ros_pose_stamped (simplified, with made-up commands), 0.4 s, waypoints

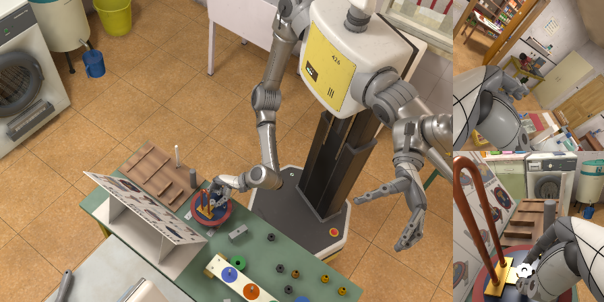R 530 22 871, 58 17 -80, 28 -96 0, 9, tips 16 33 134, 18 67 135, 7 48 68, -11 46 60. L 398 520 1517, 97 9 -22, 10 -99 5, 104, tips 9 10 133, 25 -112 135, 6 -113 135, -11 -113 131. Base. Camera 890 697 2363, -29 -47 -83, -87 48 3
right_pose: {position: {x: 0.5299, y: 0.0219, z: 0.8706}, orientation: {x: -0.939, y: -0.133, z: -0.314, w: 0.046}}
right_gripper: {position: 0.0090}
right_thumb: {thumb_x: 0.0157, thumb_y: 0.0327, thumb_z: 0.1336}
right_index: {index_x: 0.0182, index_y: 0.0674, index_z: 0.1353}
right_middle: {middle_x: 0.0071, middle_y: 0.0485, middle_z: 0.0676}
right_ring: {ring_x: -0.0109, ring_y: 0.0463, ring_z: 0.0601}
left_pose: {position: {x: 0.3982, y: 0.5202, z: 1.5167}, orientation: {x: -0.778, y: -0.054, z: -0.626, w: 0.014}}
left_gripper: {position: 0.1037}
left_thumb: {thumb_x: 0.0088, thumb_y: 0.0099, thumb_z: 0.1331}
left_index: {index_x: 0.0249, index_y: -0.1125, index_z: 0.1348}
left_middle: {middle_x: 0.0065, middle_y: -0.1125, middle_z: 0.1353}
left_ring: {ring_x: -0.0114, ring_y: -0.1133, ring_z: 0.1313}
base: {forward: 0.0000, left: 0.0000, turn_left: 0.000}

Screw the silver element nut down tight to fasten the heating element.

right_pose: {position: {x: 0.5302, y: 0.0217, z: 0.8717}, orientation: {x: -0.939, y: -0.133, z: -0.314, w: 0.046}}
right_gripper: {position: 0.0103}
right_thumb: {thumb_x: 0.0157, thumb_y: 0.0317, thumb_z: 0.1335}
right_index: {index_x: 0.0186, index_y: 0.0684, index_z: 0.1352}
right_middle: {middle_x: 0.0071, middle_y: 0.0485, middle_z: 0.0680}
right_ring: {ring_x: -0.0109, ring_y: 0.0452, ring_z: 0.0611}
left_pose: {position: {x: 0.3974, y: 0.5210, z: 1.5167}, orientation: {x: -0.778, y: -0.054, z: -0.626, w: 0.014}}
base: {forward: 0.0000, left: 0.0003, turn_left: 0.000}
